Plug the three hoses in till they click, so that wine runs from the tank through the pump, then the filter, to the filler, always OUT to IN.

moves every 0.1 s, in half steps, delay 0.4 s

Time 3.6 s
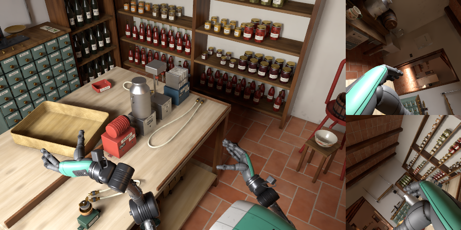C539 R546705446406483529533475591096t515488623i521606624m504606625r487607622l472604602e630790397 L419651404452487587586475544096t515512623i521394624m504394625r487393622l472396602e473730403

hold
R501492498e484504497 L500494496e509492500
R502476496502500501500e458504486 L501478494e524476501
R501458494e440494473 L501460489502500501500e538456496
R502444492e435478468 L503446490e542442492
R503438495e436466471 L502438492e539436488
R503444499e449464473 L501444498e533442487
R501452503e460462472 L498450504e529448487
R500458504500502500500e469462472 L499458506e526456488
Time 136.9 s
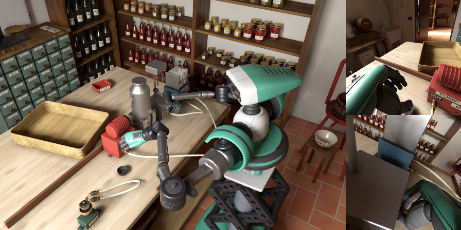C539 R494788626480597516562500578013t514529625i521557626m506557626r488554622l472554610e572740602 L446746507472584547594514530032t515477625i521430625m504430625r488430622l473427609e498717408

R485502508
R494500504
R501500498i498470485
R506500496e511498510
R504500496
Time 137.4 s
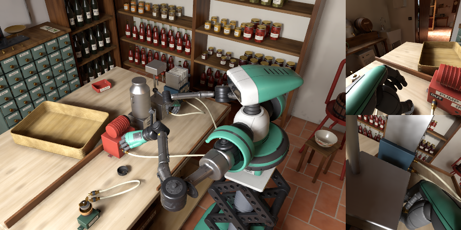C539 R493788627480597516562500578012t512530625i521557626m500557626r487555623l469554610e570739601 L447745507472584547594514530032t515477625i521430625m504430625r488430622l473427609e498717408

R504500496
hold
hold
R501500498500502500500t508551473i498471486l503497499
R498498499t506542481i498477490m503487494r500495497l503499499
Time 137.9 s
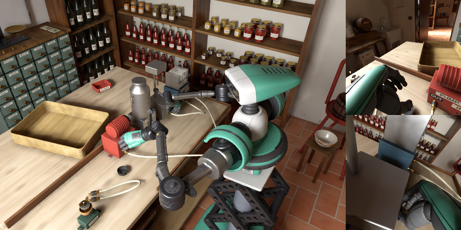C539 R493788626479596517562500578012t513530625i521557627m501556626r488554622l470553610e573739603 L445746508473584547594514530032t515477625i521430625m504430625r488430622l473427609e498717408

R501492498t503520494i499493496m502497497r500505500l502506500
R504482496t502497500i500510499m503511500r500511500l502515500
R518468486t502493499i499514499m503511498r499515499l501515500
R532454480i499514499m502513498r500512498l501511499
R540450477502498501500t500494500i499506500m501507500r500507499l501507499
R538448477502492501500t500499500m500502501r501502500l500503500e533470532
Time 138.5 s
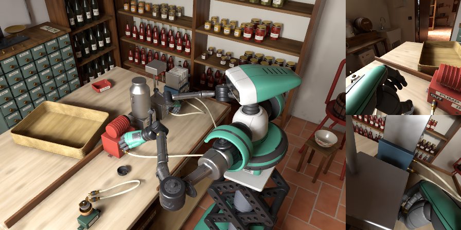C539 R494788626478596517562500578013t513529625i523558627m501557627r487556622l471555610e573739603 L446746508473584547594514530032t515477625i521430625m504430625r488430622l473427609e498717408

R537448476505484503500i500498500e540458537
R536444477506478505500e546460538
R531450482507470508500e552476535
R524454487508466511500e555482529
R519460489510464512500e555482525
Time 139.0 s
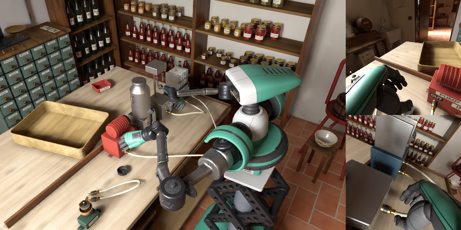C539 R500778621477596517561500579033t515523624i521571625m504571625r487571621l473572609e579737608 L446746508473584547594514530032t515477625i521430625m504430625r488430622l473427609e498717408

R519462489510464512500
R519464489511464510500
R518462491511464510500
R516460490508464511500
R516462490508464511500
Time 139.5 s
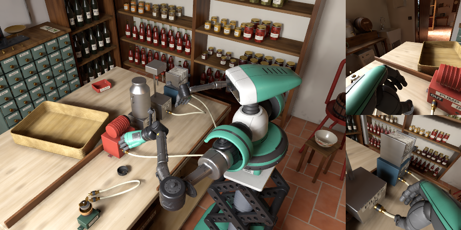C539 R507766617466593517539498592031t515524624i521570625m504570626r488571621l472573609e591730616 L446746508473584547594514530032t515477625i521430625m504430625r488430622l473427609e498716408

R518462491510466512500
R516464490510466512500
R515470492507472508500
R510478494505478507500
R506486496503488504500
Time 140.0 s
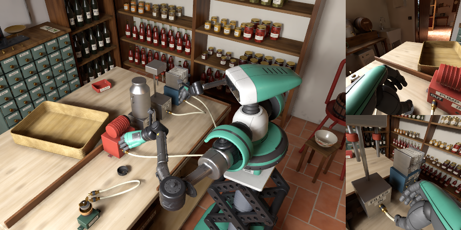C539 R510756614454588511509492599031t515524624i521570625m504570626r488571621l472572609e606726620 L446746508473584547594514530032t515477625i521430625m504430625r488430622l473427609e498716408

hold
hold
hold
B500501500
R500500500 B500506500
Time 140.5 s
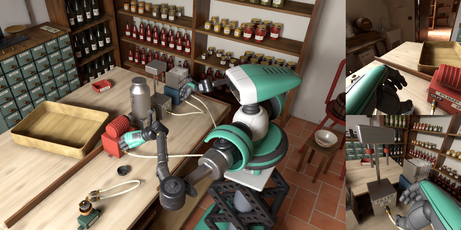C539 R513750612446584506488486598031t515524624i521570625m504570626r488571621l472572609e618723621 L446746508473584547594514530032t515477625i521430625m504430625r488430622l473427609e498716408

B500513500
B500521499
B499528499
B499535499
B499541499
B499546498
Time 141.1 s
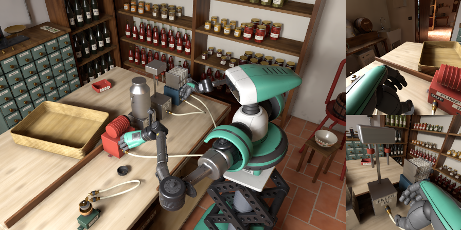C539 R512750611446584505488486598031t515524624i521570625m504570626r488571621l472572609e617723620 L445746507472584547594514530032t515477625i521430625m504430625r488430622l473427609e497716406

B499551498
B499555498
B499559498
B499562498
B499565498
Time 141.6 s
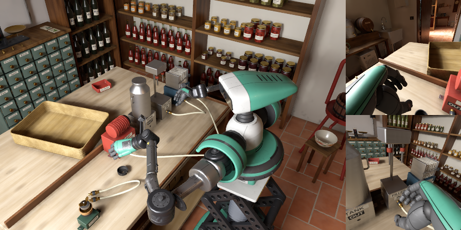C539 R503750596446584506489486598031t515524624i521570625m504570626r488571621l472572609e608723605 L435746492473584547595514529032t515477625i521430625m504430625r488430622l473427609e487716392

B499566498
B499566497
B499565497
B499564498
B499562498
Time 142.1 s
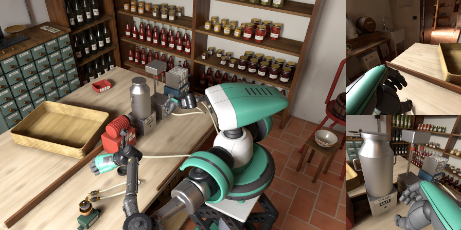C539 R485750569446584506490486598031t515524624i521570625m504570626r488571621l472572609e589723574 L416746466473584548595514529032t515477625i521430625m504430625r488430622l473427609e466716363

B499560498
B499556498
B499552499
B499546498
B499540498
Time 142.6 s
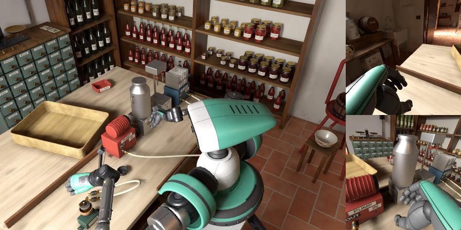C539 R469750546447584507490486599031t515524624i521570625m504570626r488571621l472572609e575723553 L400746443474584548595514528032t515477625i521430625m504430625r488430622l473427609e451716342

B499534499
B500528500
B500521499
B500513499
B500506500
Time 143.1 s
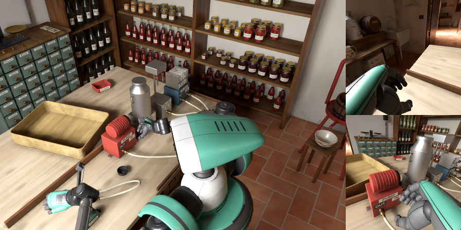C539 R455750524447584507491486599031t515524624i521570625m504570626r488571621l472572609e560723530 L385746421474584548595514527032t515477625i521430625m504430625r488430622l473427609e434716320

hold
hold
hold
hold
hold
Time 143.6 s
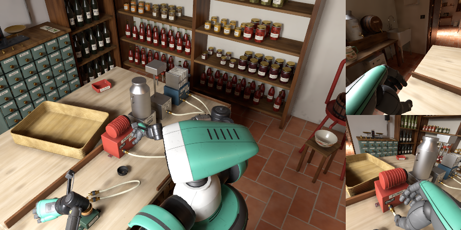C539 R450750518447584507491486599031t515524624i521570625m504570626r488571621l472572609e556723525 L380746415474584548595514527032t515477625i521430625m504430625r488430622l473427609e430716315

R481508480500496496500
R462520459500492491500
R441532439502488487500
R429538427501486485500
R422540419502484483500e388516478
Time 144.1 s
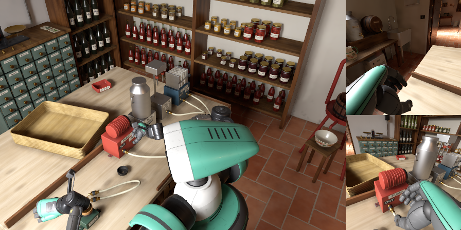C539 R451750518447584507491486599031t515524624i521570625m504570626r488571621l472572609e556723525 L380746416474584548595514527032t515477625i521430625m504430625r488430622l473427609e430716315

R421540416502484483500e390512470
R423540417502484483500e393510463
R424542418502484483500e400512455
R427542422501484485500e409512450
R431544428500486487500e419512447
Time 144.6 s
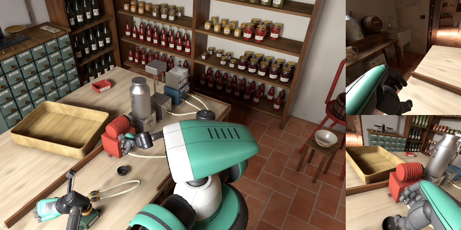C539 R437758504456590503480487597031t515524624i521570625m504570626r488571621l472572609e535728522 L380746416474584548595514527032t515477625i521430625m504430625r488430622l473427609e430716315

R445550439500490491500
R459554453500494496500
R470558465
R473562473
R478560478500500500500
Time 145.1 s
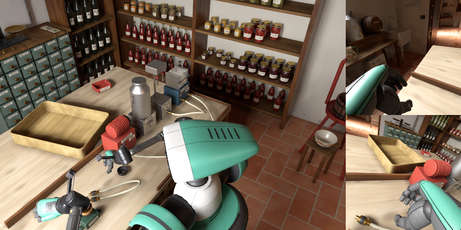C539 R417770482470595499465490593031t515524624i521570625m504570626r488571621l472572609e508731509 L380746416474584548595514527032t515477625i521430625m504430625r488430622l473427609e430716315

R483554480e483518476
R491532487
hold
hold
hold
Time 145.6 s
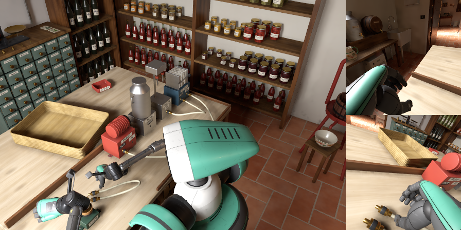C539 R410783475472596499463490592031t515524624i521570625m504570626r488571621l472572609e502737502 L380746416474584548595514527032t515477625i521430625m504430625r488430622l473427609e430716315

hold
hold
R499500502
R496502500
R493506501
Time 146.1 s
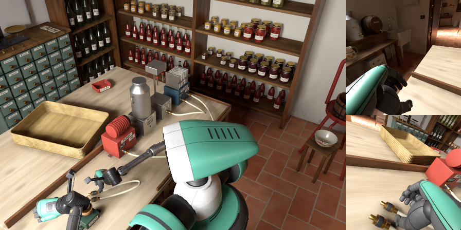C539 R408787473472596499462490592031t515524624i521570625m504570626r488571621l472572609e501738500 L380746416474584548595514527032t515477625i521430625m504430625r488430622l473427609e430716315

R489508499
R489506499500502500500
R489506499
R491506500
R491506500
R491506500
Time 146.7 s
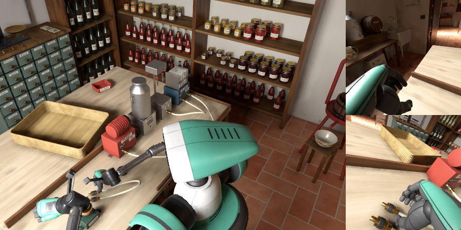C539 R407789474472596499462490592031t515524624i521570625m504570626r488571621l472572609e501739499 L380746416474584548595514527032t515477625i521430625m504430625r488430622l473427609e430716315

R490506497
R491508500500502500500
R494510499
R496510500
R498512499
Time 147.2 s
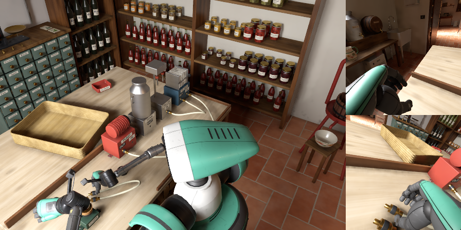C539 R404790474472596499463490593031t515524624i521570625m504570626r488571621l472572609e499739497 L380746416474584548595514527032t515477625i521430625m504430625r488430622l473427609e430716315

R499512497
R501512498
R501510498
R502512501
R500512500
